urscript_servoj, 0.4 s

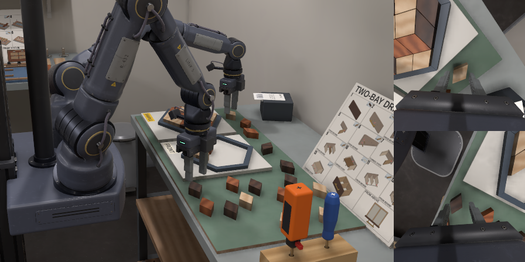R joints -22 23 -16 127 -24 36 86, 349 -175 65, 0 0 -100, 85 52 0, 46. L joints 12 61 7 46 -27 72 -49, 648 320 48, 0 0 -100, 75 66 0, 46. Torso joints 541. Base. Camera -65 -1374 707, 30 87 -38, 95 -32 3
servoj([-0.3903, 0.4075, -0.2785, 2.2092, -0.4105, 0.6211, 1.4957]) # right
rq_move(148) # right
servoj([0.2106, 1.0599, 0.1213, 0.7979, -0.4756, 1.2641, -0.8618]) # left
rq_move(148) # left
set_torso([0.541])
set_base([0.000, 0.000, 0.0000])

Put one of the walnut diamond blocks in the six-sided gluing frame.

servoj([-0.3600, 0.4361, -0.3018, 2.2401, -0.4343, 0.5522, 1.4821]) # right
servoj([0.2105, 1.0593, 0.1211, 0.7992, -0.4758, 1.2631, -0.8614]) # left
set_base([0.000, 0.000, -0.0002])
